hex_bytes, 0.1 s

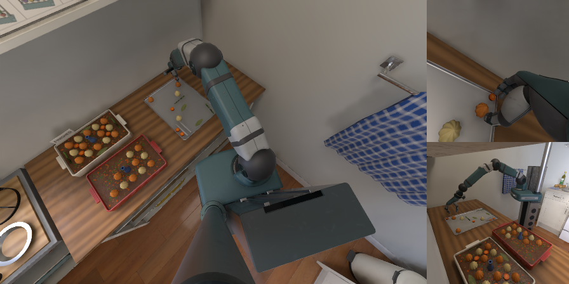R -245 706 727, -2 100 0, -48 -1 88, 46, tips 15 16 124, 21 77 125, 4 77 125. Base. Camera 790, 0 93 36, 100 0 0

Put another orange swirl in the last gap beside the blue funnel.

7FB7FD814800800800862800800800800800800800800800800800800
